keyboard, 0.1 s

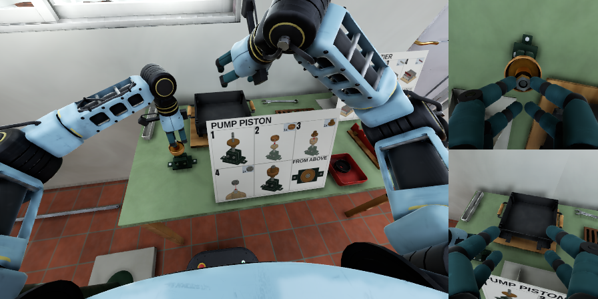R 32 208 401, -26 70 67, 93 0 36, 57, tips 19 -37 131, 19 37 131, -19 37 131, -19 -37 131. L -162 430 365, 0 100 0, -31 0 95, 13, tips 19 15 130, 19 -15 131, -19 -9 129, -19 9 129. Base. Camera 1378, 0 80 60, 100 0 0

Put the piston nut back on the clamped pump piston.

L> a1 s4 e12 x13
